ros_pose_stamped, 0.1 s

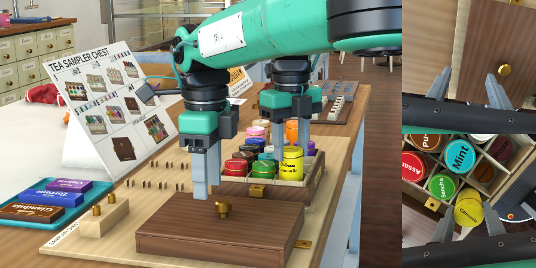R 428 86 112, 0 0 -100, -70 -71 0, 43. L 510 348 132, 0 0 -100, -1 -100 0, 55. Base. Camera 231 1196 451, 31 -92 -26, -95 -31 -3
right_pose: {position: {x: 0.4277, y: 0.0861, z: 0.1115}, orientation: {x: 0.924, y: -0.381, z: 0.000, w: 0.002}}
right_gripper: {position: 0.0434}
left_pose: {position: {x: 0.5095, y: 0.3481, z: 0.1321}, orientation: {x: -1.000, y: 0.004, z: -0.002, w: 0.000}}
left_gripper: {position: 0.0551}
base: {forward: 0.0000, left: 0.0000, turn_left: 0.000}

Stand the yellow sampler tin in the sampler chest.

right_pose: {position: {x: 0.4275, y: 0.0863, z: 0.0849}, orientation: {x: 0.924, y: -0.381, z: 0.001, w: 0.001}}
right_gripper: {position: 0.0353}
left_pose: {position: {x: 0.5095, y: 0.3482, z: 0.1320}, orientation: {x: -1.000, y: 0.004, z: -0.002, w: 0.000}}
base: {forward: -0.0002, left: 0.0000, turn_left: 0.000}
